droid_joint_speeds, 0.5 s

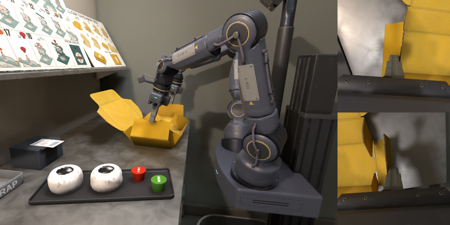R joints 13 4 11 106 -24 58 11, 424 -299 130, 22 -1 -98, -10 -100 -1, 0. L joints -31 21 2 99 -28 58 39, 456 52 137, 27 -4 -96, -10 -100 1, 0. Torso joints 354. Base. Camera 290 839 365, 12 -96 -24, -99 -13 3

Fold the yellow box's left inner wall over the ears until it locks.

[-0.09, 0.15, 0.11, -0.37, 0.01, 0.43, -0.83, 0.62, 0.05, -0.03, -0.01, 0.01, 0.02, 0.00, -0.07, 0.63, 0.000, 0.000, 0.000, 0.000]
